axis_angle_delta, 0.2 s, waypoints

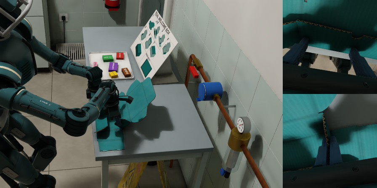R 517 -96 828, 27 -1 -96, 0 -100 1, 3. L 424 42 807, 6 0 -100, 0 -100 0, 85. Base. Camera 331 -1325 1948, 18 78 -60, 98 -17 7

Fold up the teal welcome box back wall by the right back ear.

right position: -1.2 0.1 -1.3; rotation: 0.00 -0.99 0.16 3.0; gripper: 0.5
left position: 0.1 0.1 -1.2; rotation: 0.03 0.72 0.70 1.1; gripper: 8.6
base: 0.0 0.0 0.0
